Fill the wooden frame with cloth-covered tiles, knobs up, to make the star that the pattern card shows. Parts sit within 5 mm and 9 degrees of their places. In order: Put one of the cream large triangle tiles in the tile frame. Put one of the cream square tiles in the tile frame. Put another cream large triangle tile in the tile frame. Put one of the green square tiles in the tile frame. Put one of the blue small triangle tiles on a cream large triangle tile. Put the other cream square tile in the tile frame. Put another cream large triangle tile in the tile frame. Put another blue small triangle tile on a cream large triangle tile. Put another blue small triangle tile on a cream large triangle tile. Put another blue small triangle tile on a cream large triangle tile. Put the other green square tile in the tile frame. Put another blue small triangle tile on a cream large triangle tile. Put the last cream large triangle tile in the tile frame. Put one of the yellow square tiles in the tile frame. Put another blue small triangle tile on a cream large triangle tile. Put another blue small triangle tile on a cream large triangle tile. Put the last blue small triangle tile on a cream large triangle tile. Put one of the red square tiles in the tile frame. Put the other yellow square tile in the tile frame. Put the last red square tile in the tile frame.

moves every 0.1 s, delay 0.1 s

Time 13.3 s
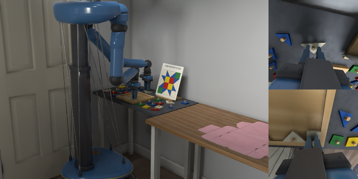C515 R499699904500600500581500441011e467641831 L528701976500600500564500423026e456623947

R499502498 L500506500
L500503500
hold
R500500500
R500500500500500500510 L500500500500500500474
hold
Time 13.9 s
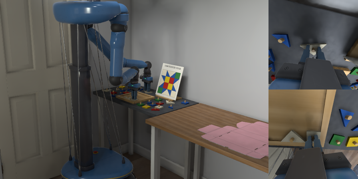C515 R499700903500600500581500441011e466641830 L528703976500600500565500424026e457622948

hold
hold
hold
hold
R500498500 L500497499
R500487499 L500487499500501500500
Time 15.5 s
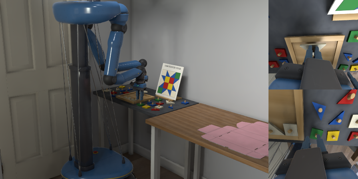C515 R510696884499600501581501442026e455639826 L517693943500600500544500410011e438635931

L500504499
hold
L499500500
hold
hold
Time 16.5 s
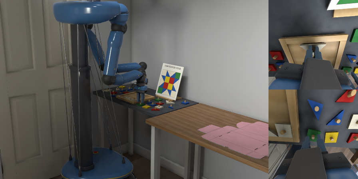C515 R511700881500600500582500443026e454639826 L516698941500600500543500410011e437636931

R500506500 L501503501
R500503500
hold
hold
R499500500500500500474 L500499500500500500510
hold
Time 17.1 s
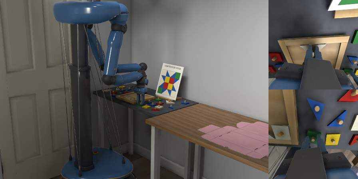C515 R511703881500600500582500443026e454639826 L517700942500600500543500410011e438635931

L500500500
hold
hold
hold
R500493500 L499493500
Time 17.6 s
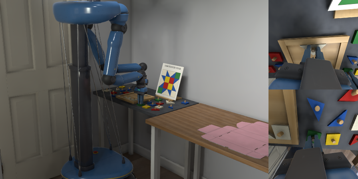C515 R511703882500600500582500443011e454639826 L517700942500600500543500410021e438635931

R500481501 L499481500
R493474510500499500500 L492479508500498500505
R482474525500497500500 L478489521500496500500
R474481538500496500500 L468498531500495500500
R470492544500496500500 L463500537500494500500
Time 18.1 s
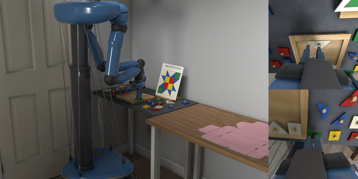C515 R505692891501600500584499446011e460640825 L509693950500600500547500412026e430638933

R469499547500496501500 L461500539500494500500
R469500547500496501500 L461501538500494501500
R469500546501496501500 L462501537500494501500
R468500546501496501500 L462500538500495500500
R469501546500496501500 L462502538500495500500
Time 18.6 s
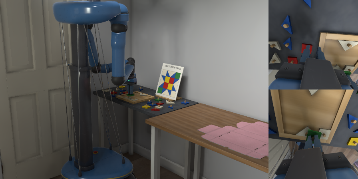C515 R489691914501600500588499452011e470642835 L489693969500600499556499417026e419641934

R470502545500496501500 L463505536501494501500
R476506535501496500500 L468508531501494501500
R487513519 L476511524501496500500
R496513507501499501500 L485509514501497500500
L494504505
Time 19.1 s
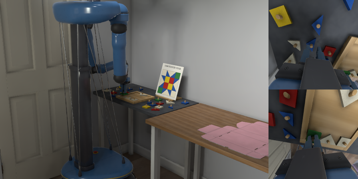C515 R477695932501600500590499457011e473642852 L472697986501600500564499423026e412642934

hold
R500500500 L501500500500500501500
hold
hold
R500500500
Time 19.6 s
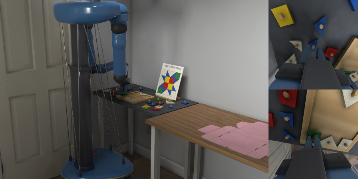C515 R477696932500600500590500457011e473642852 L472698986500600500564500423026e412642934

hold
R500503499 L500502500
R499506498 L500505500
R497507498 L500508500
R496507499 L500509500
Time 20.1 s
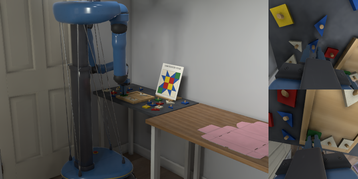C515 R477698931500600500590500457011e473642852 L472700986500600500564500423026e412642934

R496505499 L500508500
R498502499 L500506500
L500503500
R500500500
L500500500
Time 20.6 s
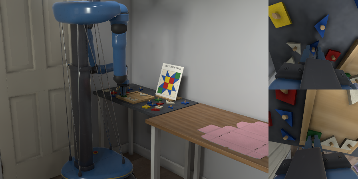C515 R476700931500600500590500457011e473642851 L472703987500600500564500423026e412642934

R500500500500499500510 L500500500500500500474
hold
hold
hold
hold
hold
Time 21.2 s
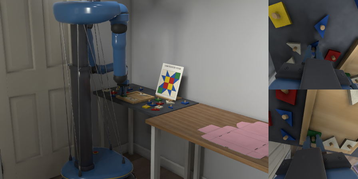C515 R476700931500600500591500458021e473642851 L472703987500600500564500423011e412642934

hold
hold
R500493500 L500493500
R500481499 L500481499500501500500
R508479492500500500505 L502474492500504500500
R521489480 L504474481500507500500
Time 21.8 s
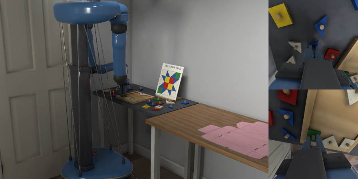C515 R476696931500600500591500458021e473642851 L472699986500600500564500423011e412642934

R532498470500499500500 L506481471500510500500
R537500465 L507492466500511500500
R539500463499498499500 L508499465499511500500
R539500463499498499500 L508500466499511500500
R538500464 L507500466500511500500
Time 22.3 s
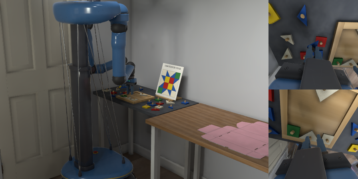C515 R493693915500600500592501460026e471642839 L475691971500600500549500413011e408642929

R539500464500499499500 L507500466500511500500
R539500464 L507500465499510500500
R539501463499499499500 L508500465499510500500
R540500463499498499500 L508500465499511500500
R539500464 L507500466499511500500
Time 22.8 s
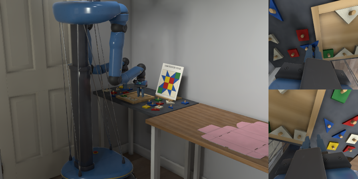C515 R514693895500600501592501462026e464641833 L479691952500600501530501405011e404642927

R539500464499499499500 L507500466499511500500
R540500464499498499500 L507500465500511499500
R539502464 L507501466500511499500
R538505465 L507502468499511500500
R533508470499499500500 L506506475499509500500
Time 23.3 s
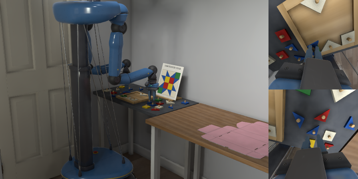C515 R535694875500600501593500464026e464642840 L483691933500600501509501400011e404642927

R525511477 L503513486499506500500
R516509486499499499500 L501513495499503500500
R507504495
L500500500
hold
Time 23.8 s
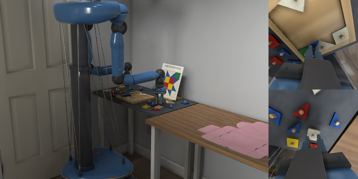C515 R547698864500600500594500466026e470642843 L485696925500600500499500400011e405642926

hold
R500502500 L500503500501501500500
R500505500 L500507500
R499508500 L497508499
R499509500 L496506499
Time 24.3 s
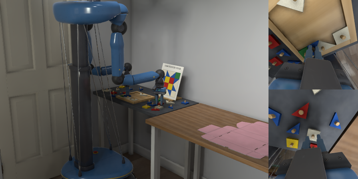C515 R547699864500600500594500466026e470642843 L485698925500600500498500400011e405642926

R500508500 L496504499
R500506500 L497503499
hold
R500501500
R500500500501500500474 L500500500499500500510
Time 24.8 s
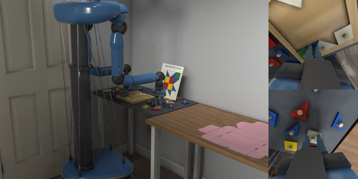C515 R547703864500600500594500466026e470642843 L483700925500600500498500400011e404642926

hold
L500499500500500500500
hold
hold
L500500500
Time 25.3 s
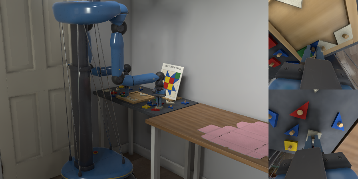C515 R547703864500600500594500466011e470642843 L484700925500600500498500400021e404642926

R500498500 L500498500
R500487500 L500488501
R498476503 L498478503500500500505
R491474517 L491483511500499500500
R484478532499501500500 L484494521500498500500
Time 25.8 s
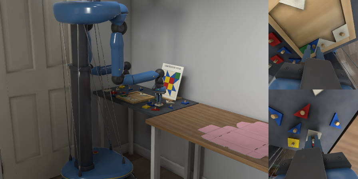C515 R546696866500600500594500465011e469642843 L483694926500600500498500400021e403642926

R480487540 L480500527500497500500
R478496544501501500500 L477501530500497500500
R478500545501502501500 L477500530500497500500
R478500545 L478500530501497500500
R478500545501501500500 L478500530501498501500
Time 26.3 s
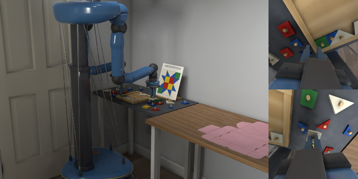C515 R535691889500600499593499463011e470642842 L471693941501600499504499400026e394642925

R478501545501501500500 L477500530501498501500
R478500546501502501500 L477500530501497500500
R478500546 L477500531500497500500
R478500545 L478500531500498500500
R478500545500501500500 L478500530501498501500
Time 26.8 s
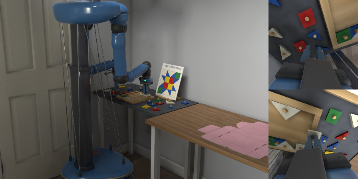C515 R521691916500600500592500461011e477642850 L457693960501600499509499400026e390641918

R478500546500502500500 L477500530501497501500
R478500545 L477500531501497500500
R478500545501501501500 L478500531501498500500
R478500545 L478500530501498501500
R478501544501502500500 L478503529500497501500
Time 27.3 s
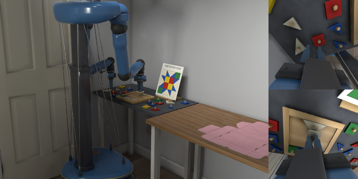C515 R510691938500600499591500459011e480640863 L446693975500600500513500401026e393641915

R480503540 L480507528500497500500
R487509526 L484510523501498500500
R495514511 L489510516
R499510503 L495506508501499501500
hold
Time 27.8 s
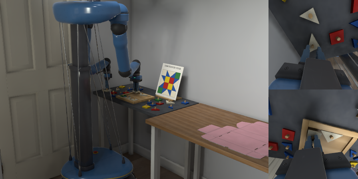C515 R503696953500600500590500457011e481636876 L437698987500600500517500401026e398642917

hold
L499500499500500500500
L499500500
L500500500
R500503500500501500500 L501502500
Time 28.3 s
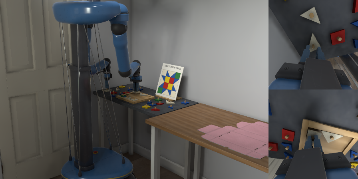C515 R503696953500600500590500457011e481636876 L437698987500600500517500401026e398642917

R500506500 L500505500
R501507502 L500508500
R501506503 L500509500
R501504503 L500508500
R501503502 L500506500
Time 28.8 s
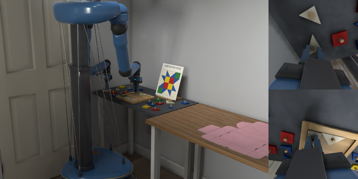C515 R503699954500600500590500457011e482636877 L437702987500600500517500401026e398642918

L500503500
R500500500
hold
R500500500500500500510 L500500500500500500474
hold
hold
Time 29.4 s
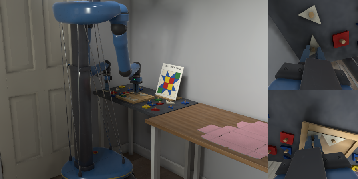C515 R504700954500600500590500457011e482635877 L437703987500600500517500401026e398642918

hold
hold
hold
hold
hold
R500493500 L500493499
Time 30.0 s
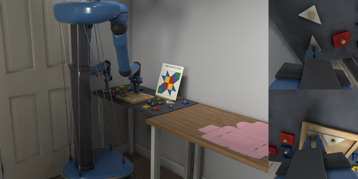C515 R504700954500600500590500457021e482635878 L437703987500600500517500401011e398642918

R500481499 L501481499500499500500
R504479490500499500505 L509474493500496500500
R510489476 L521475482500492500500
R515498465499498500500 L531482472500489500500
R518501459 L537492468499488500500
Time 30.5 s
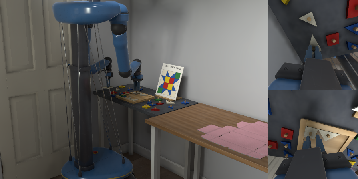C515 R506693950500600501590500457021e481637873 L442693983500600501524501403011e397642917

R519501458500498500500 L540498467499488499500
R519500458500498500500 L540500467499488499500
R518500458499498500500 L539500467499488499500
R518500458499498500500 L539500467499487499500
R519500457500498500500 L540500467500487500500
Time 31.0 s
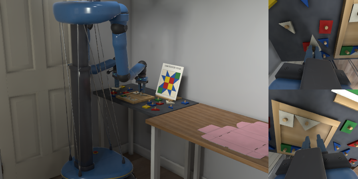C515 R517693924500600500592500461026e478642853 L465691964500600500547500412011e398642923

R519501457 L540500467500488500500
R518503459499498499500 L539501467499488499500
R517505460499498499500 L538502469499488499500
R515508465499498500500 L530507476499489500500
R512511474 L517513487499492500500
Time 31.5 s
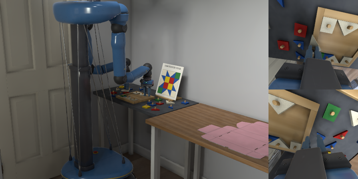C515 R527695901500600500594500465026e472642843 L486692946500600501566501425011e410642928

R507509485 L507513495500496499500
R502504494
L500501500
hold
hold
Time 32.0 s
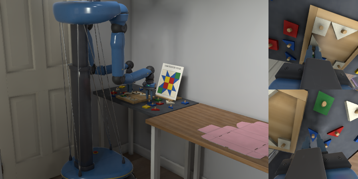C515 R529698896500600500594500466026e470642842 L489696944500600500570500429011e410642928

L500503500
L500507501
L499507501
L499506501
L499504501
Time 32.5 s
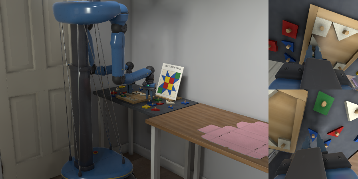C515 R529698896500600500594500465026e470642842 L489698944500600500570500429011e410642928

L499503501500500500510
hold
hold
hold
hold
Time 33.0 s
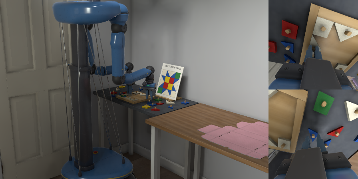C515 R529698896500600500594500465026e470642842 L488700944500600500570500429011e410642928

hold
L500497500
L499487500
L497478502500501500505
L485484510500502500500
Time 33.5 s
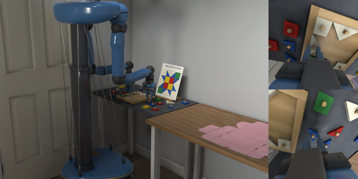C515 R529698896500600500594500465026e470642842 L488696944500600500570500429021e410642928

L473495518500503500500
L466503523500504500500
L465507523500504500500
L472510518500503501500
L481511513500502501500
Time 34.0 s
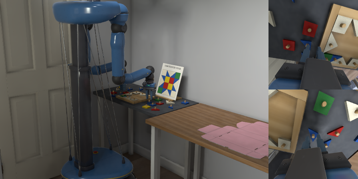C515 R529698896500600500594500465026e470642842 L473695955500600500566500424026e400642925

L490507507
L497502502501501500500
hold
L500500500500500500500
hold
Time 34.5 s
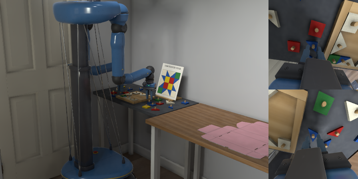C515 R529698896500600500594500465026e470642842 L469698957500600500564500423026e397642923

L500506500
L501511500
L501511500
L500509500
hold
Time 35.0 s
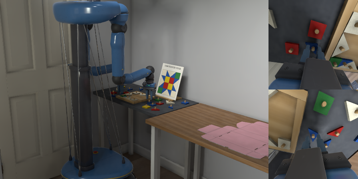C515 R529698896500600500594500465026e470642842 L469702957500600500564500423026e397642924

L500501500
L500500500500500500474
hold
hold
hold
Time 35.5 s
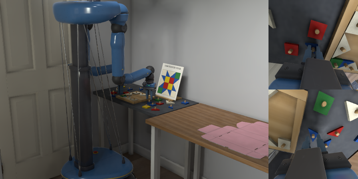C515 R529698896500600500594500465026e470642842 L469703957500600500564500423011e397642924

hold
hold
L500498500
L501487500
L504476499
L516474493500501500500
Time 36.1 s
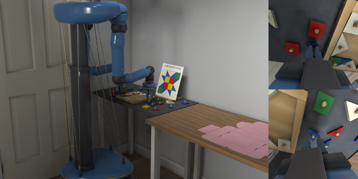C515 R529698896500600500594500465026e470642842 L470699957500600500564500423011e397642924

L531477487500502500500
L540487483500502500500
L543496481500502500500
L542501482499502500500
L538503484499502500500
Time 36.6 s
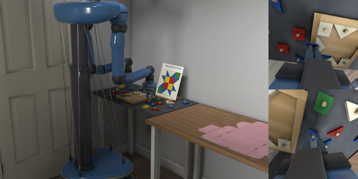C515 R529698896500600500594500465026e470642842 L491692948499600500561501421011e414642929

L525509489500502499500
L511514495500501499500
L502510498
L500503500
hold
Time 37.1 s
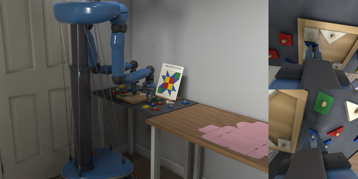C515 R529698896500600500594500465026e470642842 L498696945500600500560500420011e419641930

hold
R500503500 L500503500
R500506500 L500506500
R500508500 L499507502
R500509500 L498506504
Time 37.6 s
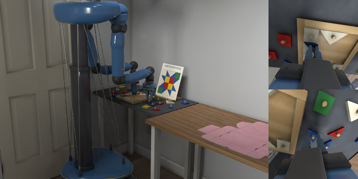C515 R529700896500600500594500465026e470642842 L498698946500600500560500420011e419641930

R500508500 L498505504
R500506500
L500501501
L500500500
R500500500
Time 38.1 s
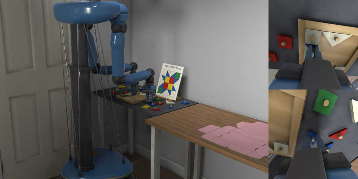C515 R529703896500600500594500465026e471642842 L497700947500600500560500420011e419641930

R500500500500500500474 L500500500500500500510
hold
hold
hold
hold
hold
